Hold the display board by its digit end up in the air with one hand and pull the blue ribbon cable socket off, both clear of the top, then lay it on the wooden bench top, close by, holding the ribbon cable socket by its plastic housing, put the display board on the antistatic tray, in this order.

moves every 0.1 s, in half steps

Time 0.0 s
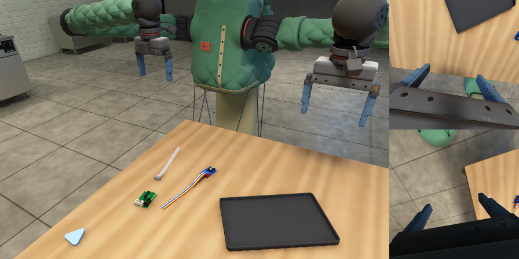C530 R464570457500600501582500443110e372533541 L576572379500600500418500557110e676539454

R499498503 L499496503500500500494
L484502505
L462510506500504500484
L435518508500506500500
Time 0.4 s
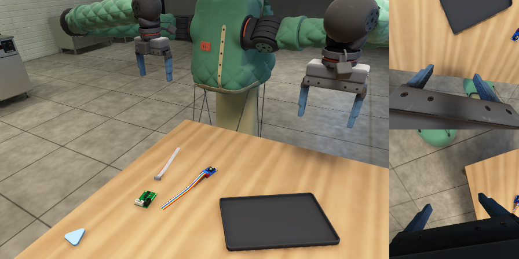C530 R464570457500600501582501443110e372533541 L571574379500600500419500558094e674538452

L410526509500508500490
R499496503 L397532510500508500500e432454452
L393532512498508501489
L396530512498508501500
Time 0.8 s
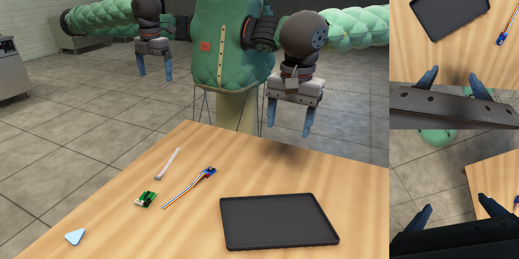C530 R464570457500600501582500443110e372533541 L553580380500600500422500562073e662530444

L396532512498508501490
L395534511500508500500e410470449
L395534511500510500487e407470452
L395538511498510501500e403476453
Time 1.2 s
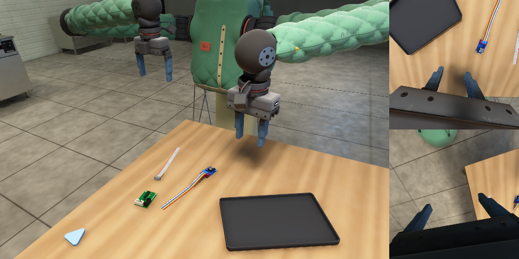C530 R464570457500600501582501443110e372533541 L528589382501600500427501568050e646523434

L398544511499510503500e405486456
L410550509499508503500
R502498503 L423554508
L442550508
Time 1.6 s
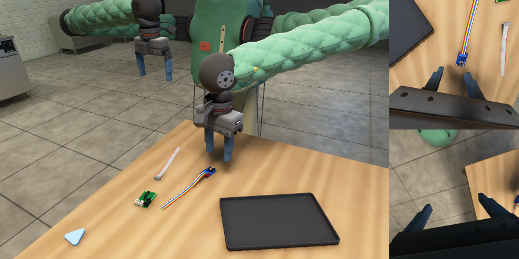C530 R464570457500600501582500443110e372533541 L512599383500600500430500571050e629521427

L464540505
L481524504
hold
L499498503500500500500
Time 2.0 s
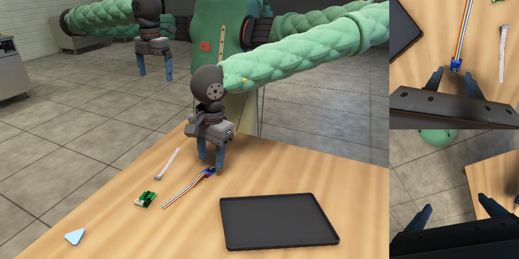C530 R464570457500600501582501443110e372532541 L507605384500600500430500571050e624523424

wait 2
L499496503
hold
L500492504
L500492504
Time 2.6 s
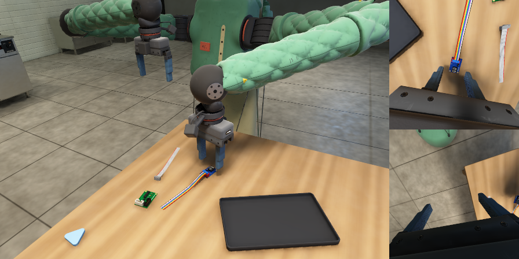C530 R464570457500600501582500443110e372533541 L507605384500600500429500571050e624523424

hold
hold
L500508504
L501520506e484508493
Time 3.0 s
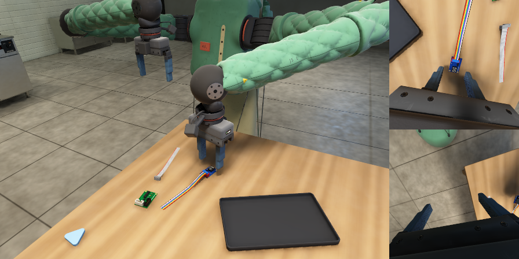C530 R464570457500600501582500443110e372532541 L507606384500600500430500571050e624523424

L502526508e486512492
L501524506500500500490e486512492
L501522506e486512492
L500514504
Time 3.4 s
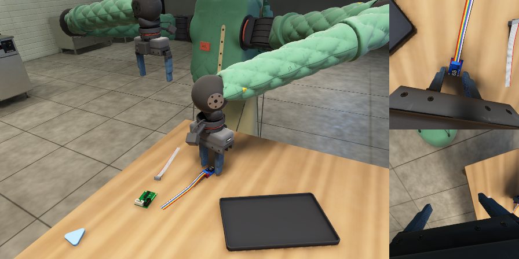C530 R464570457500600501582500443110e372532541 L507611385500600500430500571040e624525424

L499508503
L499504503
L499502503
L501502502
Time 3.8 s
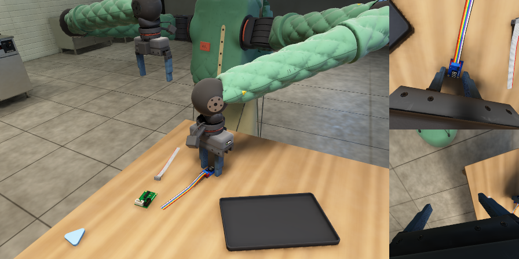C530 R464570457500600501582500443110e372532541 L507613385500600500430500571040e624525424

hold
hold
L501500502500500500497
hold
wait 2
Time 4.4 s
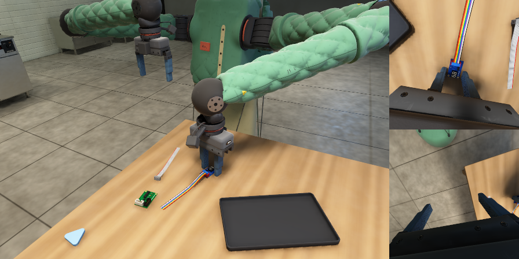C530 R464570457500600501582500443110e372533541 L507613385500600500430500571037e624526424

L499500503500500500497
hold
L499500503500500500497
hold
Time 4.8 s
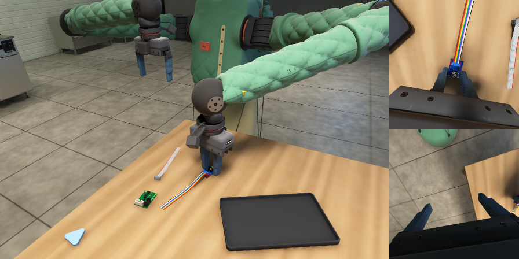C530 R465570457500600501582500443110e372533541 L507613385500600500429500571031e624526424

L499500503500500500497
hold
L499500503500500500497
hold
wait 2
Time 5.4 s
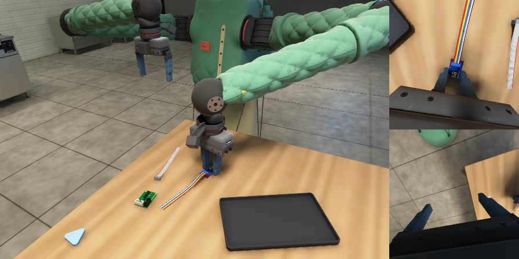C530 R464570457500600501582500443110e372533541 L507613385500600500429500571028e624526424

R503496485503506494495 L499482503500500500490
R507496464506512487486 L499464503500500500490
R510496441510518482500 L498440504498500501490e492480502
R511494428513522479483 L497428506498502501500
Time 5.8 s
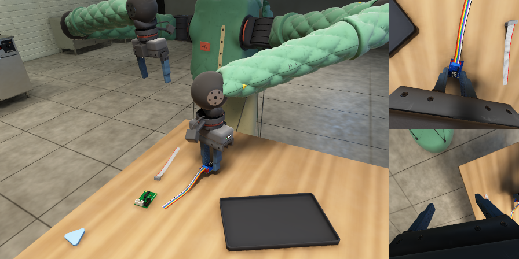C530 R465570452506600504579498438096e375535537 L507609385500600500429500571027e624524424

R513492420515526475500 L495430507500512500500
R512492421515526475491 L496448505502524499500
R511494419515524475500 L494458506500530500500
R511492417514526473491 L494456506500532500500
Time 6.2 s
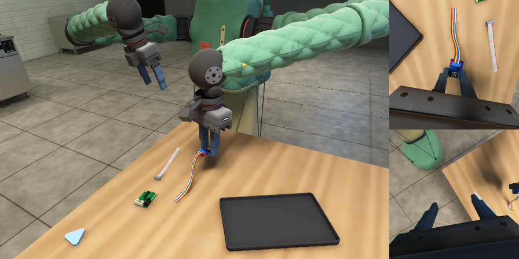C530 R468569432527595513564493423078e382541527 L506596386500600500440500580027e625520426

R514494417513526474500 L494456506499532498500e485490497
R515492419514526476491 L492454507499534498500e482488497
R515490419514526476500 L492456507500532500500e482490497
R512490418513526474491 L492458507500532500500
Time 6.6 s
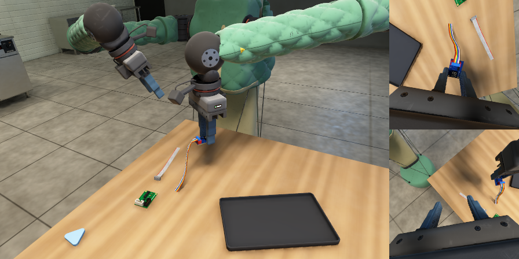C530 R471568417544588517549492413061e391546517 L505589386500600500458500591027e624517426

R511492417513526474500 L492458507500532500500
R512492418515526475491 L491458508500532500500
R520492423515526475500 L494464506500524500500
R526492429514526476493 L496474505500518500500
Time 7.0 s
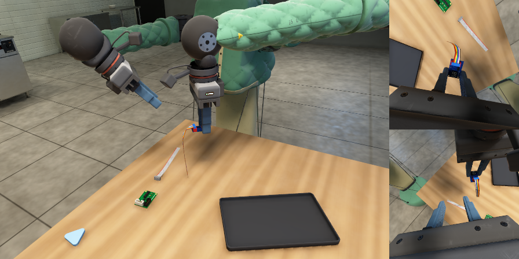C530 R474566397564575516529495404043e402551508 L503580387500600500481500598027e624516426

R535494440512524477500 L499484505
R544500453509520481500 L499492505
R558506468505512488500
R567508484e553508469 Le487506494
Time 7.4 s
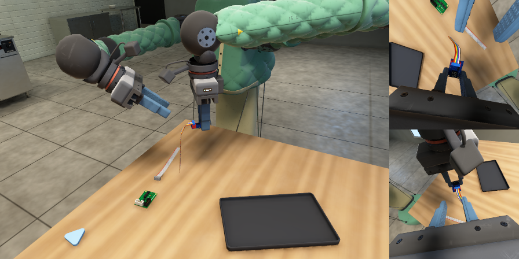C530 R483567386576564511515500401036e412555501 L503579387500600500485500599027e624516426

R560508495e543502475
R544506504500500500500
R520502507
hold
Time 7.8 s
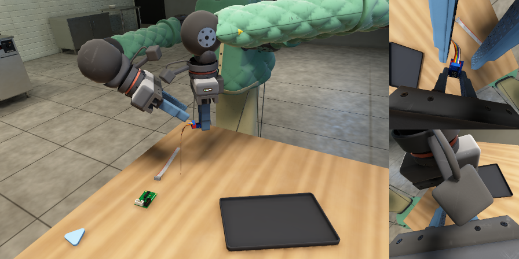C530 R493569385576564511515500401036e415555500 L503579387500600500485500599027e623516426

R499496503
hold
hold
hold
R500496504
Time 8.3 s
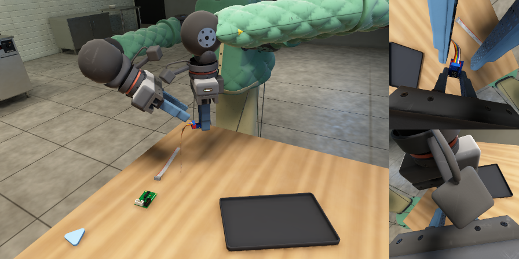C530 R493569385576564511515500401036e416555499 L503579387500600500485500599027e624516426

R500494507
hold
R499494505
hold
hold
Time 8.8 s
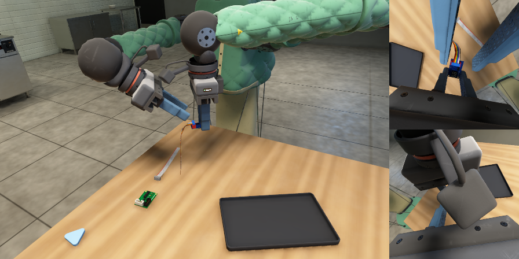C530 R493568386576564511515500401036e415555500 L503579387500600500485500599027e624516426

R506502503500500500497
R512508505
R515514505
R514512504500500500493
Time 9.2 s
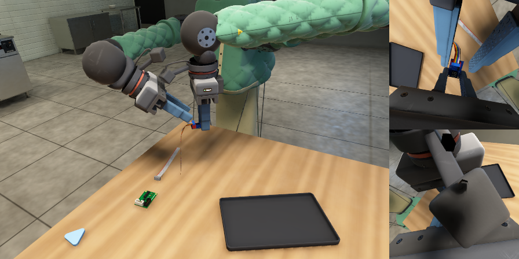C530 R495570386576564511515500401033e415557500 L503579387500600500485500599027e624516426

R514512504
R513510506
R510508506
R505502504
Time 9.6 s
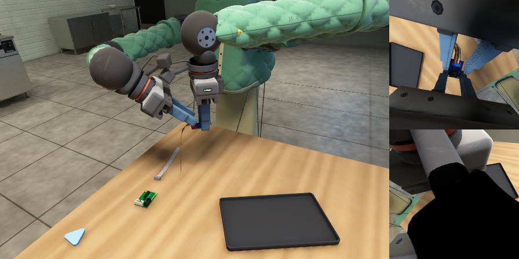C530 R497573386576564511515500401028e416558499 L503579387500600500485500599027e624516426

hold
hold
hold
R502496503500500500472
hold
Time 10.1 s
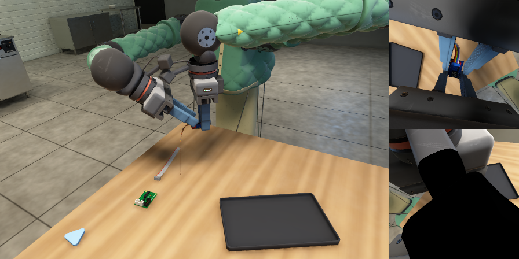C530 R498574386576564512515500401024e416558499 L503579387500600500485500599027e624516426

hold
L498496501498500501500
hold
L499496503
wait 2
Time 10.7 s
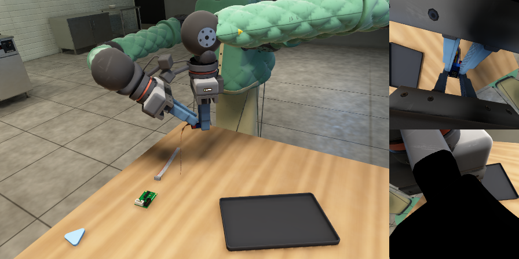C530 R498574386576564511515500401016e416558499 L503579388500600500485500599027e624516427

hold
R499494503
R499492503
R499488503
R499486503
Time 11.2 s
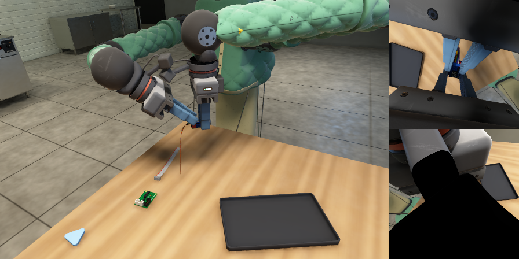C530 R498573386575565511515500401016e416558499 L503578387499600500485500599027e624516427

R499486503
R500486504
R500484504
R499484503
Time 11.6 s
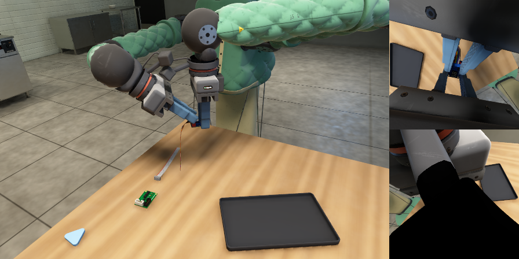C530 R498572386575565511515500401016e416557499 L503578387499600499485500599027e624516427

R499482503
R498484504
R498484504
R498480504
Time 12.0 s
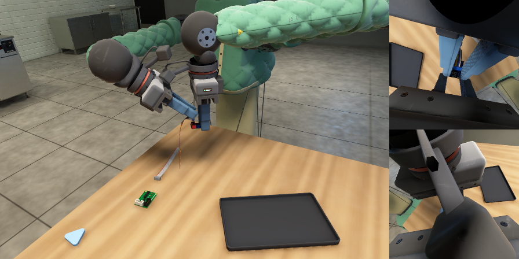C530 R497568386576564512515500401016e417556499 L503579387500600500485500599027e624516427

R489480502
R479482500
R482486501
hold
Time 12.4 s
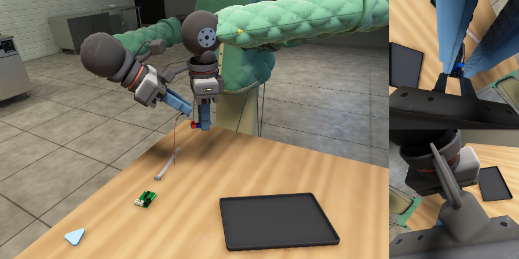C530 R495566386576564511515500401016e416554499 L503579388499600500485500599027e624516427

hold
hold
hold
hold
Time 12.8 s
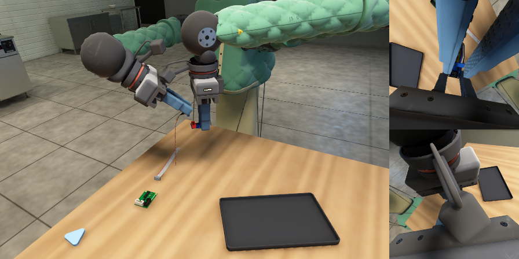C530 R495566386576564512515500401016e416554499 L503579387499600500485500599027e624516427

hold
R506516503 L520496495e502504499
R514538501 L542498485e521510504
R528560500 L562502468500500500500e534520506
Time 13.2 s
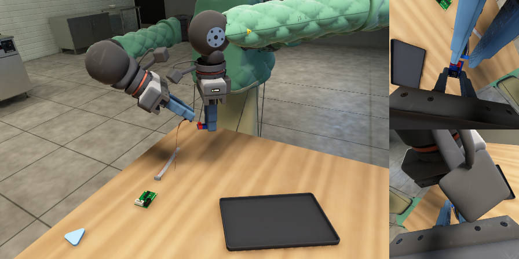C530 R497571385576564512515500401016e417556499 L508579385499600500485500599027e627516428

R537572499 L574510452e534526506
R546576499 L568518437e522526501
R554572496 L555526428e506528494
R558564496 L547530426e497526490
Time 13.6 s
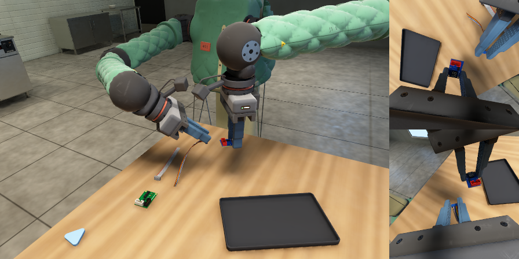C530 R505585384576564512515501401016e421565497 L520583373500600500485500599027e634521429

R561564497 L548532423e491526489
R556562497 L546530424e486522488
R555560498 L546532424499500498500e483524487
R543554498 L545534427e479524484
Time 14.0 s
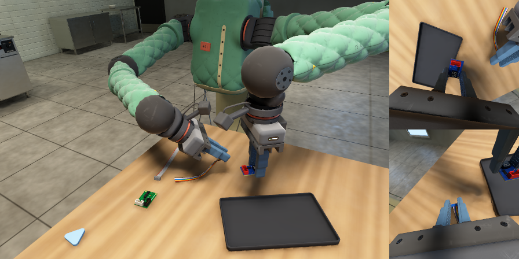C530 R518601383576564512515501401016e428572495 L531592355500600500485500599027e635525428

R539552500 L544540428e476526484
R523538500 L537546441e476526484
R513526502 L529546455e478526485
R504512502 L521540472
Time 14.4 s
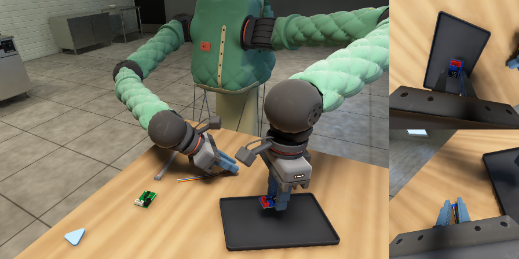C530 R523609382576564512515500401016e432576494 L539602343500600500485500599027e634529427

R502506503 L512528486
L507512496
hold
hold
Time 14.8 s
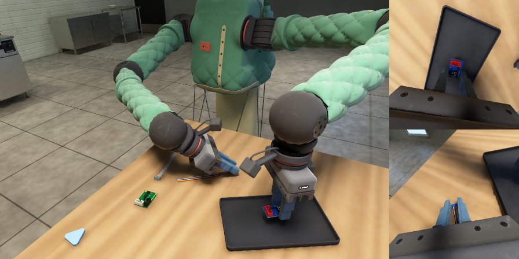C530 R523610382576564512515500401016e432577494 L540605341500600500485500599027e634531426

hold
hold
hold
hold
L499496503
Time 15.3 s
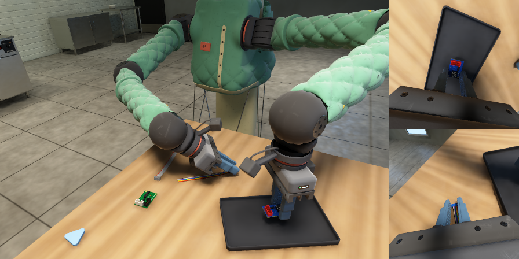C530 R523610382576564512515500401016e432577494 L540605341500600500485500599027e634531426

R500498504499500498520
hold
hold
R499496503
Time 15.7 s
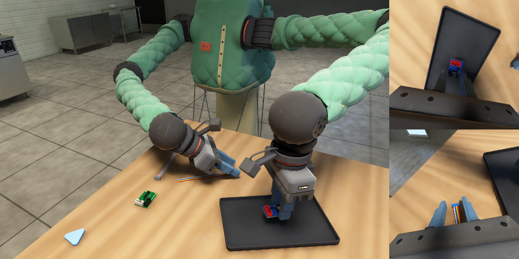C530 R523610382576564511515500401036e432578494 L540605341500600500485500599027e633531426

hold
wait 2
R498480504499500503500 L499504503
R494462501 L499514505
R484440500 L499520505
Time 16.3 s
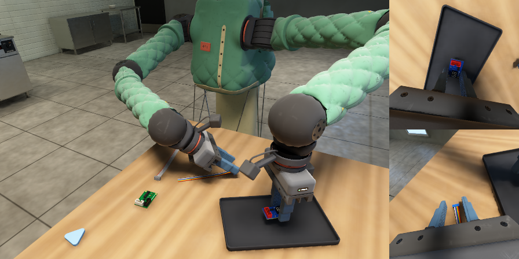C530 R523606382575565511515500401036e431575494 L540607341500600500485500599027e633531426

R473426497 L500518504
R459414496 L499518503
R454414497 L499514503
R458432499 L499510503
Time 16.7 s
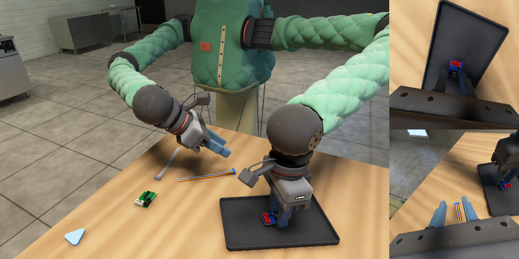C530 R515591381575565511515500401036e428567494 L540611341500600500485500599027e633533426

R469450499 L501504502
R484474500 L501500502
hold
hold
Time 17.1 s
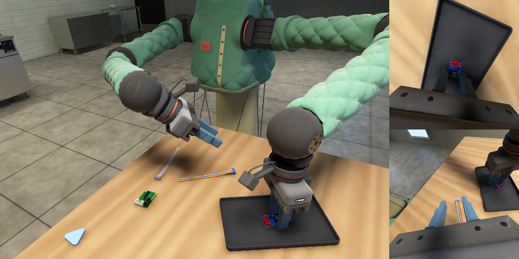C530 R511585380575565511515500401036e427563494 L540612341500600500485500599027e633534426

hold
L500496504500502500519
hold
L499496503
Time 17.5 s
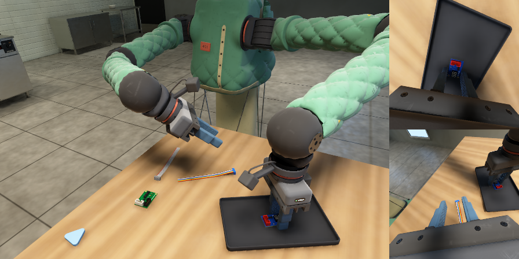C530 R511585380575565511515500401036e427563494 L540612341500600500486500599030e633534426

hold
L499492503
L500476504e483494494
L502454503e486488496
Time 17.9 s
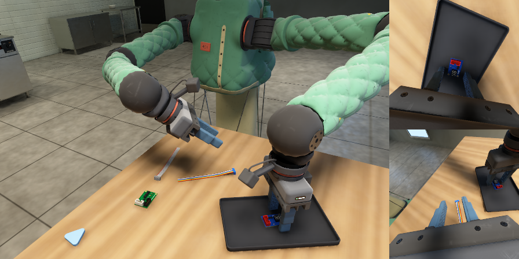C530 R511585380575565511515500401036e427563494 L540610341500600500486500599046e633533426

L506430503e490484499
L512418505e494482501
L516408504e498480504
L519410505e500482504
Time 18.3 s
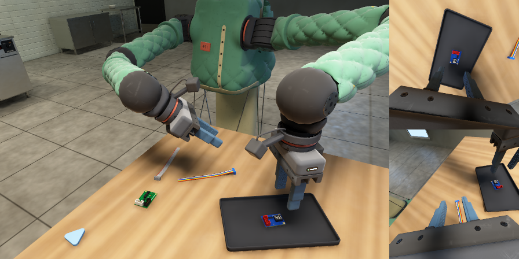C530 R511585380575565511515500401036e427563494 L542596342500600500486500599046e636528428

L517428506e497488502
L512448505e493492500
L506474503
hold
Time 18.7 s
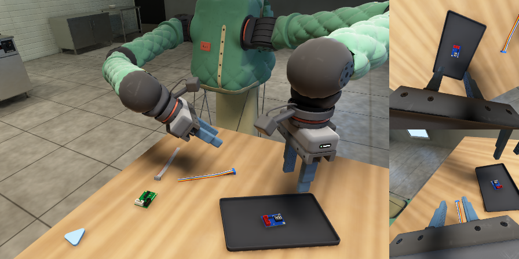C530 R511585380575565511515500401036e428563494 L545585342500600500486500599046e638525430

hold
hold
hold
hold
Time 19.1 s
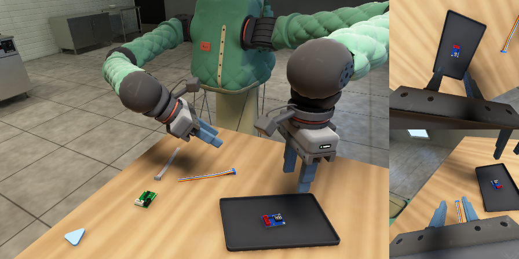C530 R511585380575565511515500401036e427563494 L545585342500600500486500599046e638525430

hold
hold
hold
hold
